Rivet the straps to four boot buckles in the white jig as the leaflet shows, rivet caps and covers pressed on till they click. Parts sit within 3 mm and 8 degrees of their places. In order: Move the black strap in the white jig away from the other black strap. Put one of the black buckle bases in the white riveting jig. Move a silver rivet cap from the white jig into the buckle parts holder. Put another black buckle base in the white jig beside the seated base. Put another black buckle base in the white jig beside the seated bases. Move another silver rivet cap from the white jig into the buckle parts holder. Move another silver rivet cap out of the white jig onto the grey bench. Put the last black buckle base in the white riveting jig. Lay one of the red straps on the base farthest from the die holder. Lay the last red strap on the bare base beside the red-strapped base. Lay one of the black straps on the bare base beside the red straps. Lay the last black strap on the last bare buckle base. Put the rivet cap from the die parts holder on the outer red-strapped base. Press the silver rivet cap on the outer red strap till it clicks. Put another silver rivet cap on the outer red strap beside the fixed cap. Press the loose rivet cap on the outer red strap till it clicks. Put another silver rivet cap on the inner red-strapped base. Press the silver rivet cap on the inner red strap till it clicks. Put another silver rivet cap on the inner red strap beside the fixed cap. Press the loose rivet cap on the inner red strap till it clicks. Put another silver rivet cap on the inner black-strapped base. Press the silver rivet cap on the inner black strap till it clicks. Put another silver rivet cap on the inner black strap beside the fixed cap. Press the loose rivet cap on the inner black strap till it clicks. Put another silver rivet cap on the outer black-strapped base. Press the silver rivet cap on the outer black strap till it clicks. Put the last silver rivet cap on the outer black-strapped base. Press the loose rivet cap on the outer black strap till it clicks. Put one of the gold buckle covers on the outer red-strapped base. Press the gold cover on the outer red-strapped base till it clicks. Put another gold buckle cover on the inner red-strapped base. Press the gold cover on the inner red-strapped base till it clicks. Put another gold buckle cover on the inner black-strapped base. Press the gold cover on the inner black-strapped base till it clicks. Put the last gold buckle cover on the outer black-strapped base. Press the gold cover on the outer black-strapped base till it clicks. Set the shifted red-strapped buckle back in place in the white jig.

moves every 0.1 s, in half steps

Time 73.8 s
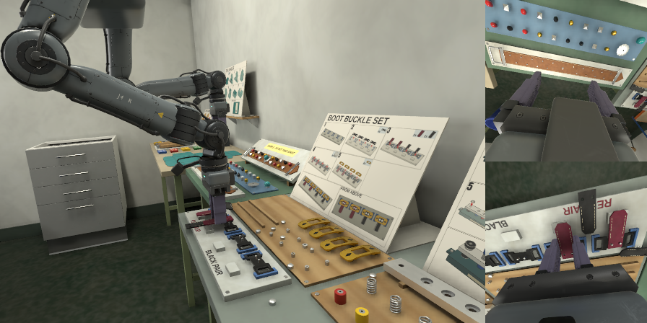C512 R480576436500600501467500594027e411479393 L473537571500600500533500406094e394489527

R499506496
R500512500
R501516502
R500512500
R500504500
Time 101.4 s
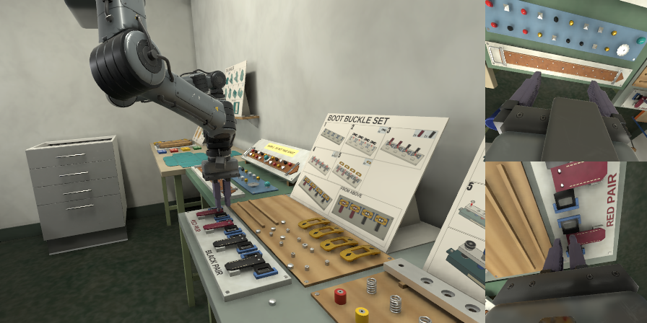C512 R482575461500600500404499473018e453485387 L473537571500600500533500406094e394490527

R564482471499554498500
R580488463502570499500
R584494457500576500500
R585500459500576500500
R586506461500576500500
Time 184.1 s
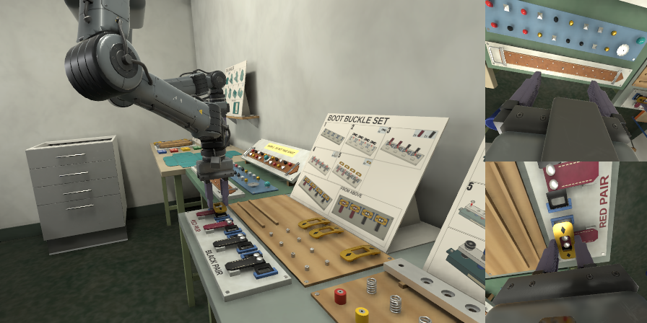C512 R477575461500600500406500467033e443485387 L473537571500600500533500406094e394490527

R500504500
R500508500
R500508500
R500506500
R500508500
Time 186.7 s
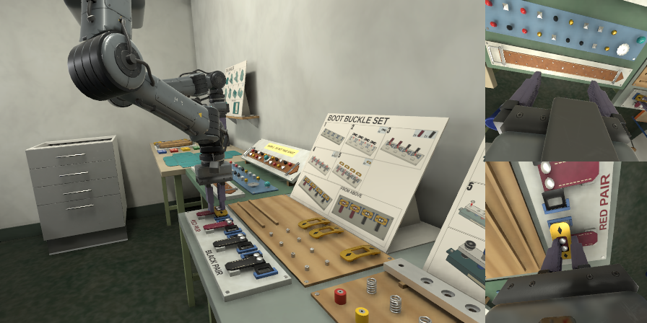C512 R476578461500600500406500467021e445485387 L473537571500600500533500406094e394489527

R509520501
R509522501
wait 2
R509524501
R509526501
R509528501
R509530501
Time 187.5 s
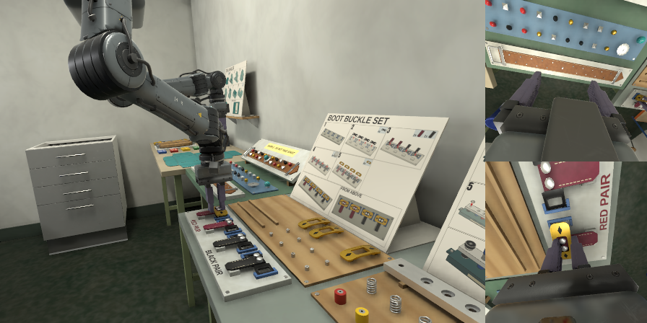C512 R476578461501600500406501467022e446485386 L473537571500600500533500406094e394490527

hold
hold
R509520501
R509508501
R509496501
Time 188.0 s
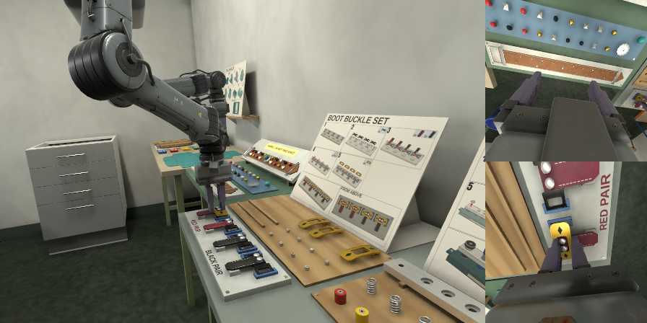C512 R476578461500600500406501467022e445485386 L473537571500600500533500406094e394490527

R513484500498498501522
R533474492500484500500
R557472481501466497500
R582476468501446497500
R595480457500432500500
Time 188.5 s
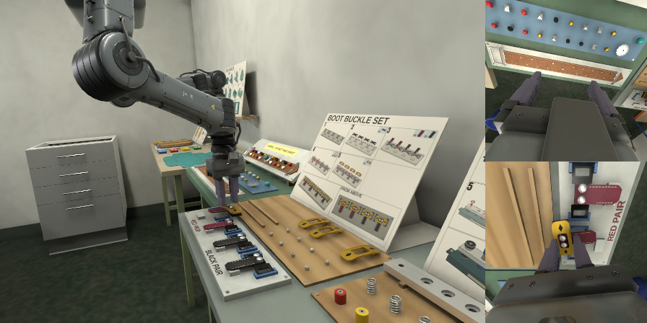C512 R488572457500600500417500445036e447485387 L473536571500600500533500406094e395490527

R603486454500426500500
R603492456500426500500
R603498454498426501500e590480495
R603502454500426500500e589474493
R601508457500426500500
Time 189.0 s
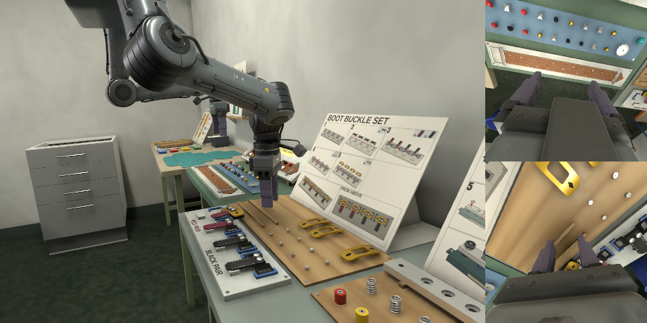C512 R516570445500600500474500403044e470481386 L473537571500600500533500406094e394489527

R600512458500428500500
R588514462500436500500
R573514467500446500500
R548516479500462500500
R528514490500478500500
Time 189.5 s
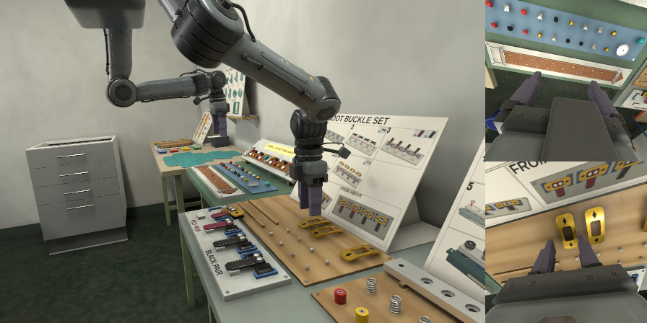C512 R538574435500600500529500404044e489473387 L473537571500600500533500406094e394490527

R511508496
hold
R500500500501500497500
hold
R500502500500500500500
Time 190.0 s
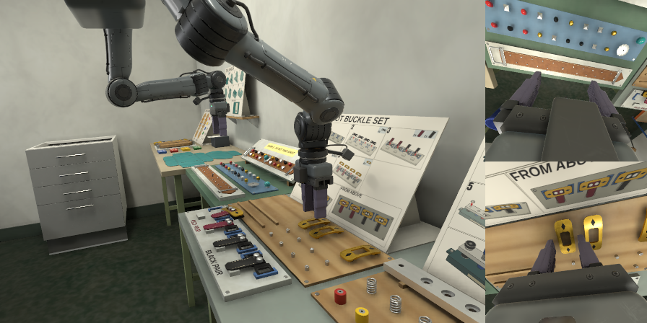C512 R540575434500600500533500405044e489472387 L473537571500600500533500406094e394490527

hold
hold
R498516501
R499530503
R499526503
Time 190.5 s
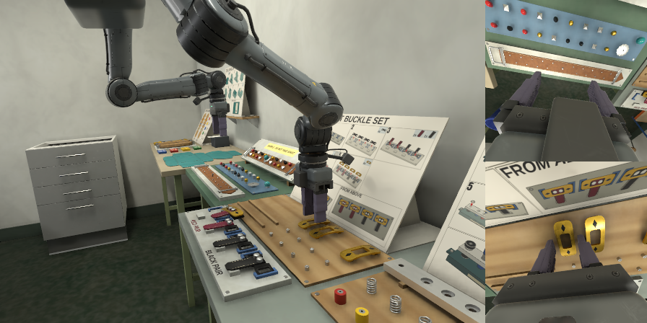C512 R540579435500600500533500405044e490473390 L473537571500600500533500406094e394490527

R500514500
hold
hold
R500500500500500500478
hold
hold
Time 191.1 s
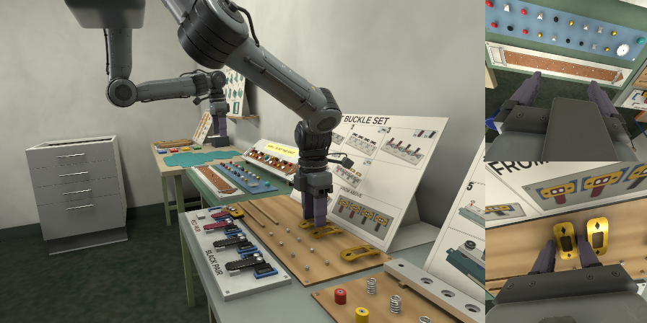C512 R540580435500600500533500405044e490473390 L473537571500600500533500406094e394490527

hold
hold
hold
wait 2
R500494500
R496488501500502500500
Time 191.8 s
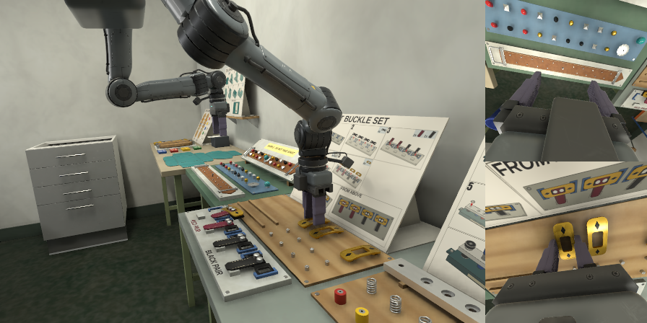C512 R540579435500600500532500405033e490473390 L473537571500600500533500406094e394490527

R481482500500516500500
R460478502500534500500
R435478502500554500500e438520469
R417478505500568500500
R408482505500574500500
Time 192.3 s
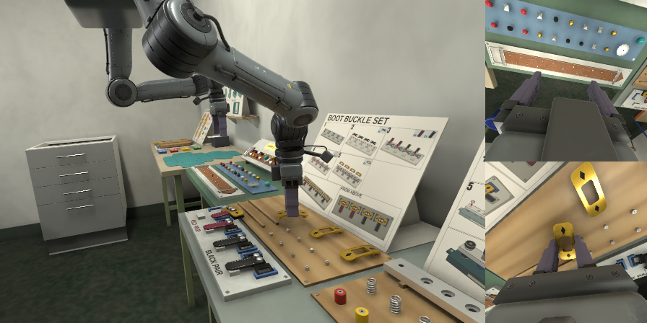C512 R523573436501600500487500401033e477477383 L473537571500600500533500406094e395489527

R410488505500574500500
R412494504501574502500
R410498505501576502500e406516492
R410502505500574500500e402512493
R412506504500572500500
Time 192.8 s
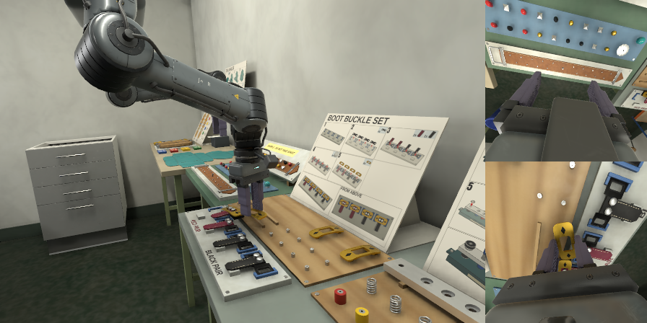C512 R498572437500600500425500434033e452481378 L473537571500600500533500406094e395490527

R425508504500564500500
R439510503500552500500
R456510503500536500500
R475510501500522500500
R490506502
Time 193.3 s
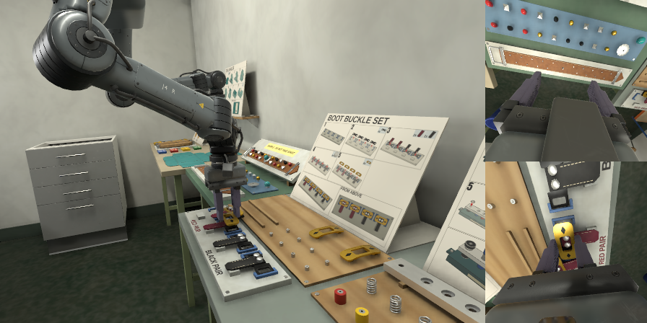C512 R486575437500600500406500467033e438480376 L473537571500600500533500406094e394490527

hold
R500500500
hold
hold
R500504500497500499500
R500508500
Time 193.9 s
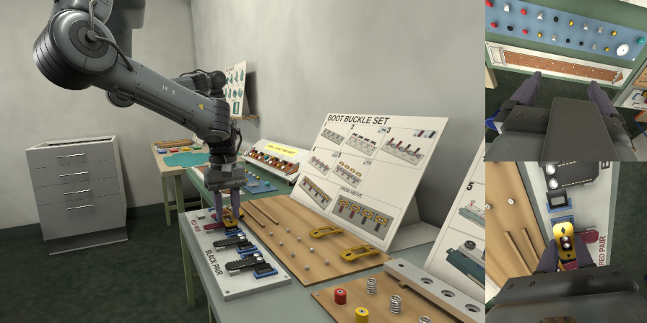C512 R486576437500600499406500467033e438480376 L473537571500600500533500406094e394490527

R500506500
R500504500
R500508500
R502510499
R502508499
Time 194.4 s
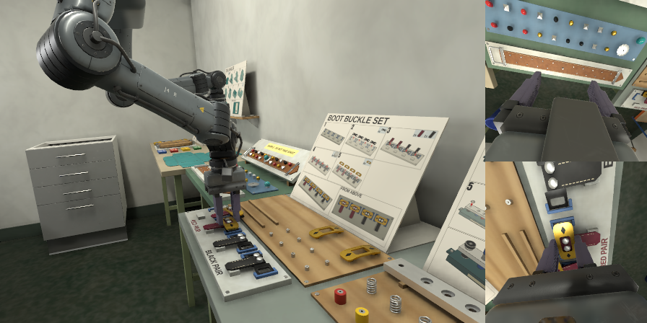C512 R486578437500600499406500466033e439480376 L473537571500600500533500406094e394490527

hold
hold
R500500500500500500500
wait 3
R500500500500500500510
R500500500500500500506
hold
hold
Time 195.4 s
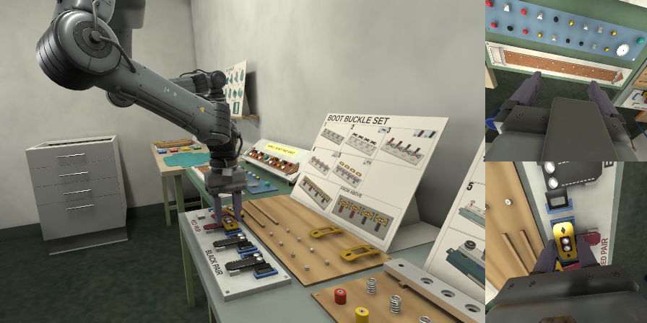C512 R486578437500600500406500466043e439480376 L473537571500600500533500406094e394490527

R500498500
R500494500
R500492500500500500479
hold
hold
